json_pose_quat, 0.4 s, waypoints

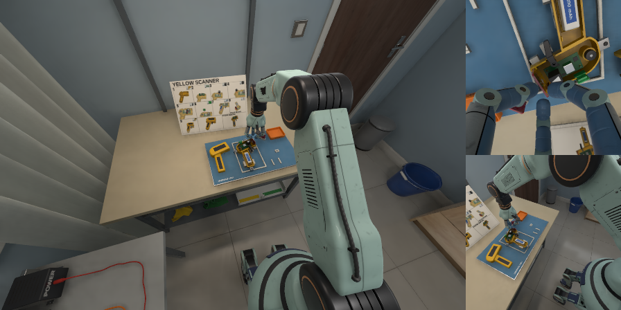R 593 19 901, 0 0 -100, 60 80 0, 13, tips 0 -16 146, 13 7 145, -12 7 145. Base. Camera 45 200 1512, 58 -8 -81, -13 -99 0
{"arm": {"position": [0.593, 0.019, 0.901], "rotation": [0.001, -0.319, -0.948, -0.001], "gripper": 0.013, "thumb": [0.000, -0.016, 0.146], "index": [0.013, 0.007, 0.145], "middle": [-0.012, 0.007, 0.145]}, "base": [0.000, 0.000, 0.000]}

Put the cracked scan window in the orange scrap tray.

{"arm": {"position": [0.595, 0.008, 0.890], "rotation": [0.000, -0.321, -0.947, -0.001], "gripper": 0.022, "thumb": [0.000, -0.019, 0.147], "index": [0.017, 0.009, 0.146], "middle": [-0.016, 0.009, 0.147]}}
